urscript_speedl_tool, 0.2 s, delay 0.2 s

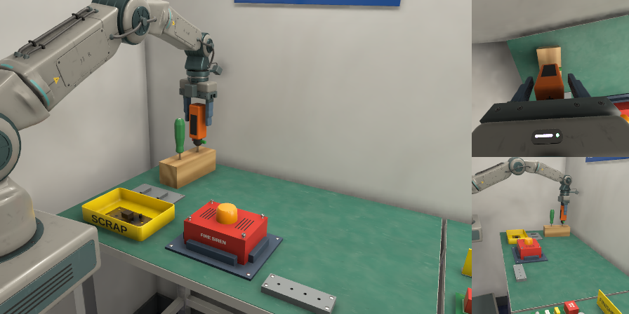R -107 308 1139, 0 100 1, 83 0 -55, 70. Base. Camera 486, 1 35 94, 100 -4 0

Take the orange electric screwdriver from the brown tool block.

speedl(in_tool([0.000, 0.000, 0.000, 0.00, 0.00, 0.00]), a=5)
rq_move(92)
set_base([0.000, 0.000, 0.00])
